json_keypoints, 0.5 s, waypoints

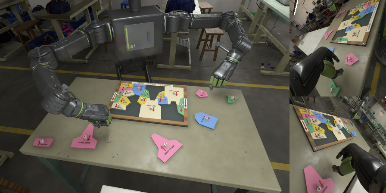R 502 -268 70, 0 2 -100, -15 99 2, 15, tips 15 26 124, 15 68 126, 6 43 74, -10 41 66, -22 39 59. L 424 302 68, 1 -5 -100, -43 90 -5, 15, tips 15 -26 125, 15 -68 126, 6 -44 74, -10 -40 66, -22 -39 59. Base. Camera 950 -190 608, -71 17 -69, 26 96 -3
{"right": {"points": [501.8, -270.7, 189.6, 504.6, -284.7, 69.2, 499.2, -250.6, 70.1], "thumb": [14.8, 26.2, 124.4], "index": [14.9, 68.1, 125.8], "middle": [6.3, 43.4, 73.9], "ring": [-10.3, 40.6, 65.7], "little": [-21.8, 39.5, 59.4]}, "left": {"points": [422.6, 307.7, 188.3, 416.8, 317.8, 67.6, 431.8, 286.5, 69.3], "thumb": [15.4, -26.0, 124.6], "index": [15.4, -67.6, 125.7], "middle": [5.8, -43.8, 74.5], "ring": [-10.0, -39.7, 65.7], "little": [-21.6, -38.5, 59.3]}, "base": [0.0, 0.0, 0.000]}

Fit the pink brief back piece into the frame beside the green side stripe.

{"right": {"points": [518.3, -354.7, 167.9, 518.2, -369.0, 47.6, 519.3, -335.0, 48.3], "thumb": [14.8, 26.3, 124.4], "index": [14.8, 68.0, 125.7], "middle": [6.4, 43.1, 73.7], "ring": [-10.3, 40.6, 65.8], "little": [-21.6, 39.5, 59.5]}, "left": {"points": [470.8, 394.2, 168.8, 463.8, 404.6, 48.2, 482.7, 375.9, 49.5], "thumb": [15.1, -25.7, 124.6], "index": [15.3, -67.3, 125.7], "middle": [5.7, -44.0, 74.6], "little": [-21.3, -38.6, 59.5]}, "base": [0.0, 0.1, 0.000]}
